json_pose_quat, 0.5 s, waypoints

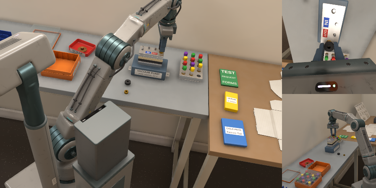R 82 -554 154, 0 1 -100, 72 -69 -1, 25. Base. Camera -530 354 931, 43 -56 -70, -73 -67 9
{"arm": {"position": [0.082, -0.554, 0.154], "rotation": [0.004, -0.919, -0.393, 0.000], "gripper": 0.025}, "base": [0.000, 0.000, 0.000]}

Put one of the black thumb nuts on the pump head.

{"arm": {"position": [0.080, -0.554, 0.152], "rotation": [0.004, -0.980, 0.198, 0.005], "gripper": 0.019}}
